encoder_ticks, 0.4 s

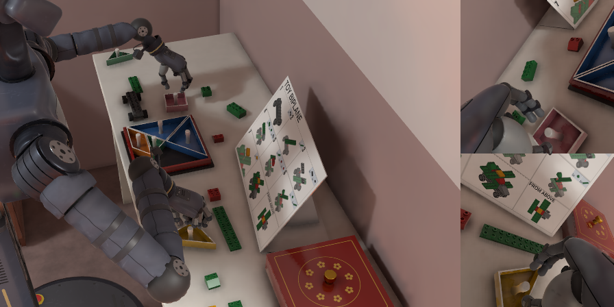R joints 44 40 -82 133 12 -106 101, 384 -132 75, 0 0 -100, 94 -34 0, 36, tips 15 22 124, 24 72 126, 6 72 126, -10 40 66, -21 39 59. L joints 7 57 -2 88 77 -62 -35, 504 455 77, 0 0 -100, -86 50 0, 35, tips 14 -21 124, 23 -72 125, 7 -72 125, -10 -40 66, -21 -39 60. Torso joints 699. Camera 108 -1206 1304, 25 70 -67, 94 -33 1
2544,2499,1113,3559,2187,844,3195,36,15,22,124,24,72,126,6,72,126,-10,40,66,-21,39,59,2125,2695,2023,3049,2927,1338,1648,35,14,-21,124,23,-72,125,7,-72,125,-10,-40,66,-21,-39,60,699

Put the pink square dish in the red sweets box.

2544,2499,1113,3559,2187,844,3195,36,15,22,124,24,73,126,6,72,125,-10,40,66,-22,39,59,2124,2686,2016,3040,2920,1347,1641,28,15,-25,124,23,-68,125,7,-68,125,-10,-40,66,-21,-39,60,699
